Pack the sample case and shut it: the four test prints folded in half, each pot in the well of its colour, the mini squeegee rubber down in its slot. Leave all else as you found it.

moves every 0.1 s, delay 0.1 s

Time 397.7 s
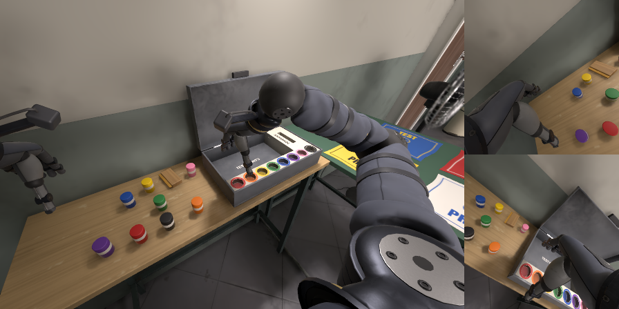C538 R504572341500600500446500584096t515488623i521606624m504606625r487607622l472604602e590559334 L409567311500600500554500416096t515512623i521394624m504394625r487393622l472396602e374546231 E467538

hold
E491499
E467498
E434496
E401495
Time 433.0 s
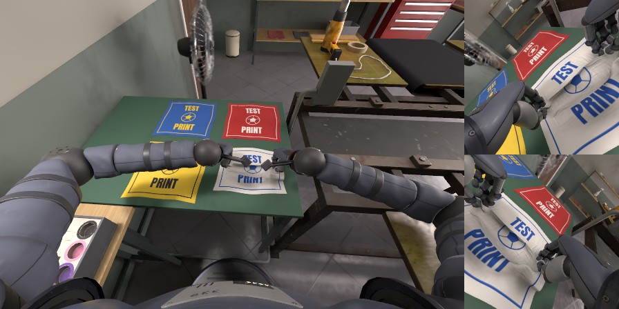C552 R544636340500600501489499599000t514547620i519557625m504557623r487555622l472556609e620588279 L497635346501600500473501404000t516456621i524443626m504439622r488443622l472441609e410580306 E500552

Rt505522489i500480492 Lt504476487m500503499r500502500l500502500
Rt505522488m500493497r500498500l500499500 L502505498499500501500i494522490r500502500l500502500
Rt504523488l500499500 L499505499t506478488i497524490r500502500
Ri498479491m501492497l500498500 Ll500501500
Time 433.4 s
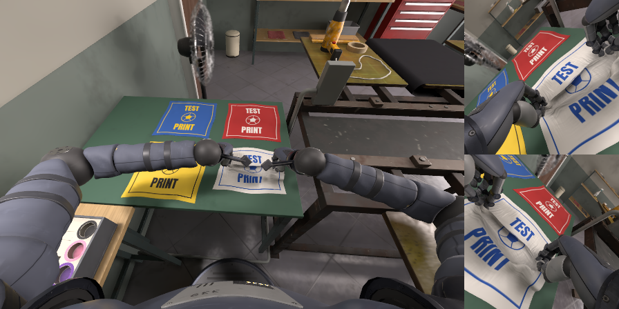C552 R544636340500600501490499599000t515547620i521557625m504557624r487553622l472555609e619588279 L497635346500600501473501404000t513452620i523444626m504440622r488445622l473443609e410581306 E500552

Ri499479491r500499500 Ll500501500
Lt507477487i498525489m500503499r500501500l500501500
Rt503524487m500492497r500499500 Lt507476487l500501500
R501503500 L498505500i498525489
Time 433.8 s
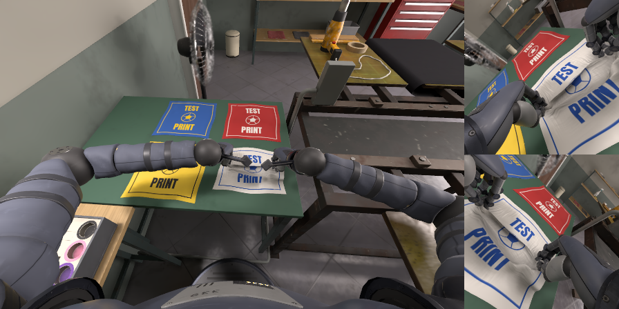C552 R543635340500600501489499599000t514547620i521556625m504556624r487551622l472553609e619588279 L497635346501600500473501404000t512452620i521444627m504440622r488446622l472444609e410581306 E500552

R502502500i499479491r500499500 L498503500m501504499r500501500l500501500
R502499500l500499500 L498500499
R502495500m502491496r500499500 L499497499i497525489r500501500l500501500
R501491500t506525486i499478490 L499492499t507475486
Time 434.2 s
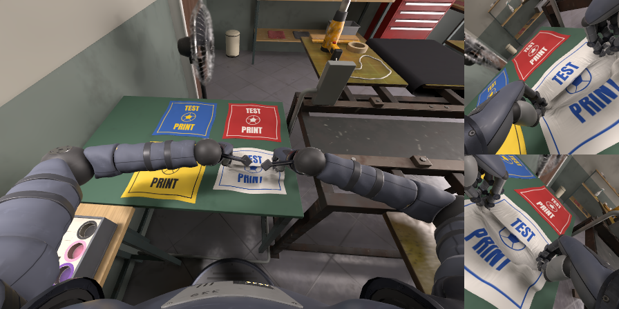C552 R544635340500600500489500599000t514547621i520556626m503556625r487551622l472553609e619587279 L497635345500600500473500404000t513452621i522445627m504440623r488447622l472445609e410580306 E500552

R500488500r500499500 L500488499i497525489r500501500l500501500e499491503
R500487499 L500487500m500505498
R500487499 L500487500
R500487500l501499500 L500487500
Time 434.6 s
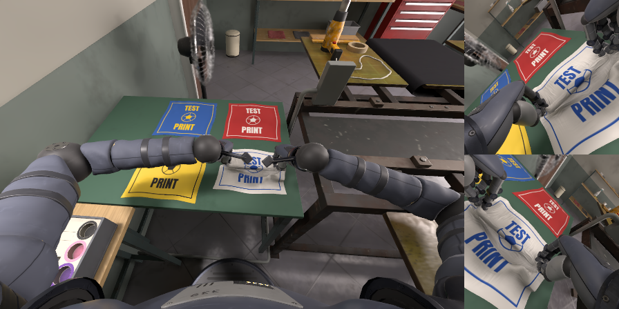C552 R544630340500600500489500599000t515547621i522556626m505556625r487550622l472552609e620585280 L497630345500600500473500404000t512452621i521445627m504440623r488448622l472446609e409577307 E500552

R500487500 L500487500
R500487500 L499487500
R500487500 L499486500
R500485500 L500485500
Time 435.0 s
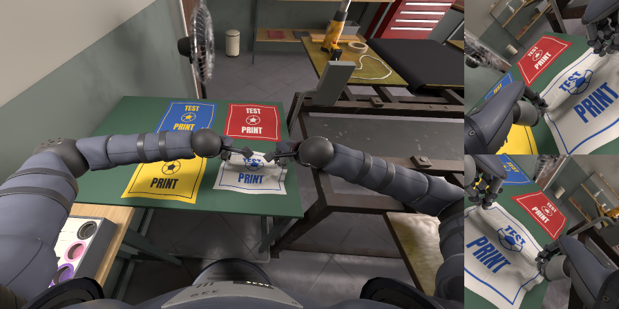C552 R544624340500600500489500599000t515547621i522556626m505556625r487550622l473551609e620584281 L496624345500600500473500404000t512452621i521445627m504440623r488448622l472446609e409575308 E500552

R500484500 L500484500
R500482500e501490506 L500482500
R500480500 L500480500
R500478500 L500479500e500486504
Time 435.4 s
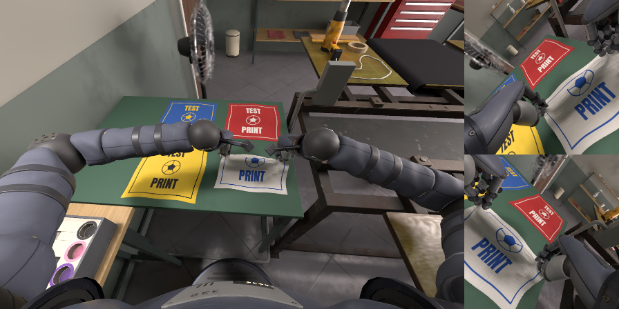C552 R544617340500600500489500599000t515547621i522556626m505556625r487550622l473551609e620580283 L497617345500600500473500404000t512452621i521445627m504440623r488448622l472446609e409571309 E500552

R499477500 L500476500
R498475499 L498474499
R496473499 L496473498
R492472499500499500500 L492472497500499500500
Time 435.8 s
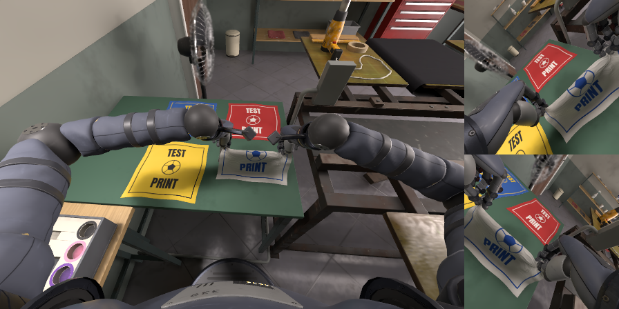C552 R543606340500600500489500599000t515547621i522556626m505556625r487550622l473551609e619576286 L496606345500600500473500404000t512452621i521445627m504440623r488448622l472446609e408565310 E500552

R487472499500498500500 L487472496500498500500
R483473499500497500500 L484473494500498500500
R481475499500497500500 L481476492500497500500
R479476498500497500500 L479477492500497500500e484485492
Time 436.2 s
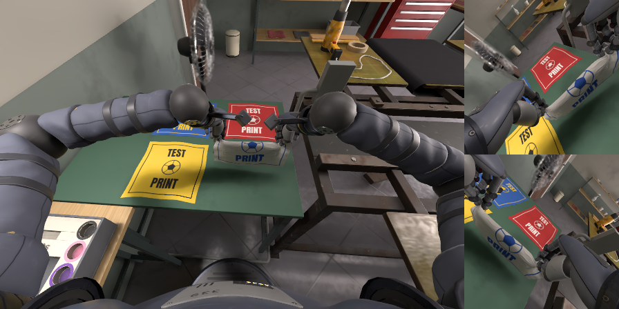C552 R539596339500600500487500599000t515547621i522556626m505556625r487549622l473551609e615573292 L491596343500600500475500403000t512452621i521445627m504440623r488448622l472446609e405560309 E500552

R479477498 L478477492500497500500e481486490
R480479498500498500500 L480478493500497500500e485487491
R483482498500498500500e485489515 L483482494
R487486498500498500500 L487486495499499500500
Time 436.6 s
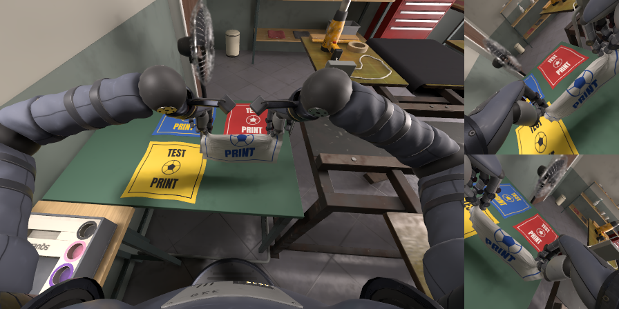C552 R529585338500600500483500599000t515547621i522555626m505556625r487549622l473551609e606568302 L482585339500600500480500402000t512452621i521445627m504440623r488448622l472446609e397553304 E500552

R491489499 L491489496
R495494500500499500500 L495494497500499501500
hold
R499500500 L500500500
